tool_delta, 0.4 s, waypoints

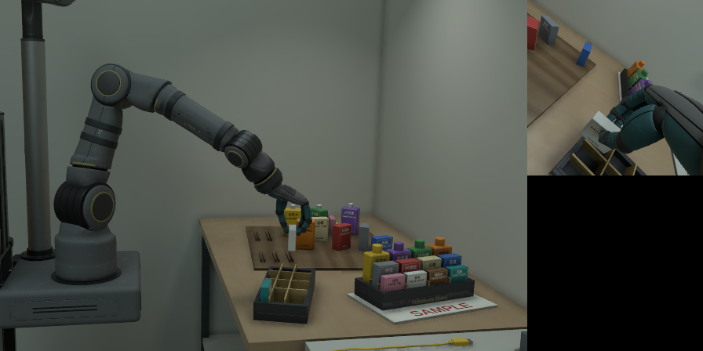R 72 339 1375, 3 98 18, 100 -3 0, 12, tips 13 27 104, 18 52 105, 4 51 106. Base. Camera 470, 0 16 99, 100 -2 0

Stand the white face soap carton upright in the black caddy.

R430458510498500517488t501509498i500495499m500496499 B500500500
